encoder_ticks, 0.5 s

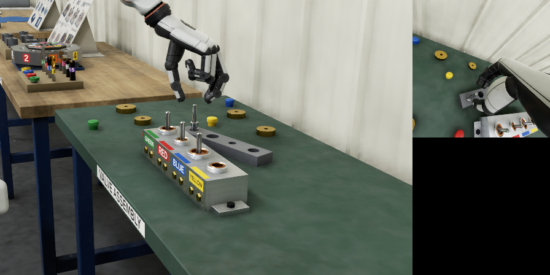R joints 30 2 107 -29 39 18, 567 -312 964, 3 -2 -100, 69 -72 4, 44, tips 21 34 177, 34 99 178, 9 99 178, -14 57 94, -31 56 84. Torso joints 378. Base. Camera -371 -1202 1275, 71 64 -31, 68 -73 3
2386,2072,3270,1722,2497,2258,44,21,34,177,34,99,178,9,99,178,-14,57,94,-31,56,84,378,0,0,2048

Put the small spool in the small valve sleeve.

2387,2099,3324,1699,2408,2336,30,21,40,177,34,91,178,9,91,178,-14,57,93,-30,56,84,378,0,0,2048
